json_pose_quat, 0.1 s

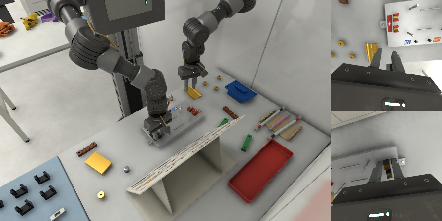R 561 -94 37, 0 0 -100, 17 -99 0, 28. L 440 139 123, 0 0 -100, -15 -99 0, 28. Base. Camera 1077 -318 797, -61 31 -73, 47 88 -2
{"right": {"position": [0.561, -0.094, 0.037], "rotation": [0.000, -0.996, -0.086, -0.001], "gripper": 0.028}, "left": {"position": [0.440, 0.139, 0.123], "rotation": [0.000, -0.997, 0.076, -0.001], "gripper": 0.028}, "base": [0.000, 0.000, 0.000]}

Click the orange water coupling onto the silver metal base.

{"right": {"position": [0.561, -0.094, 0.043], "rotation": [0.001, -0.996, -0.086, -0.002]}, "left": {"position": [0.435, 0.136, 0.120], "gripper": 0.038}}
